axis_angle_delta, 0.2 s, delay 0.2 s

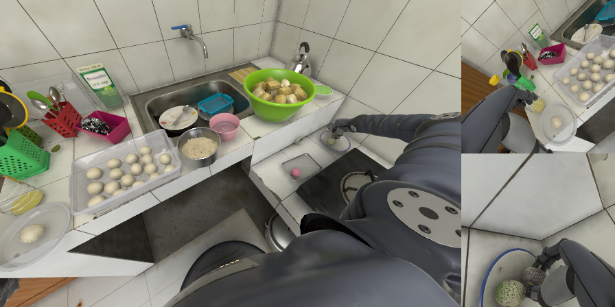R 428 -796 41, -3 -24 -97, 85 -52 10, 24, tips 21 26 125, 21 66 126, 4 64 125, -9 38 59, -21 38 54. L 322 351 423, 0 0 -100, -100 0 0, 96, tips 15 12 123, 21 -106 124, 4 -106 125, -13 -107 122, -28 -104 102. Head -24 52. Camera 119 -31 636, 56 -25 -79, -41 -91 0

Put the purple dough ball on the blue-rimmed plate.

right position: 0.0 -0.2 -1.4; rotation: -0.80 -0.59 -0.07 0.1; gripper: 2.3; thumb: 0.0 0.1 0.0; index: 0.0 0.0 0.0; middle: 0.0 0.0 0.0; ring: 0.0 0.0 0.0; little: 0.1 0.0 0.0
left position: 0.0 0.0 0.0
head: 0.1 0.0
